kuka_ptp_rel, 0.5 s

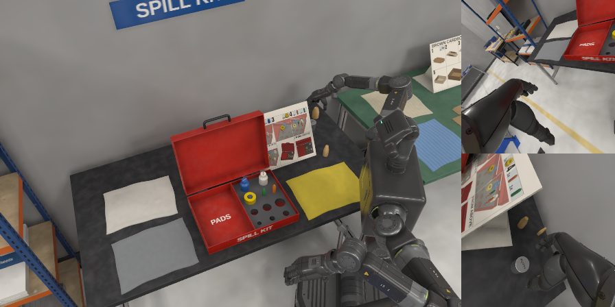R joints 70 114 -88 86 120 -40 -33, 258 -689 150, 0 0 -100, 99 -13 0, 68, tips 15 5 125, 23 88 126, 7 88 126, -10 40 66, -22 39 60. L joints 69 117 -41 135 102 -70 27, 268 395 337, 0 0 -100, -100 0 0, 96, tips 15 12 123, 21 -106 124, 4 -106 125, -13 -107 122, -28 -104 102. Torso joints 330. Base. Camera 341 983 1484, 17 -68 -71, -98 -19 -5

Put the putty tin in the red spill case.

R: PTP_REL {A1 -0.23, A2 -2.19, A3 -0.75, A4 -1.95, A5 0.01, A6 1.05, A7 0.93}
R: GRIP(67.4)
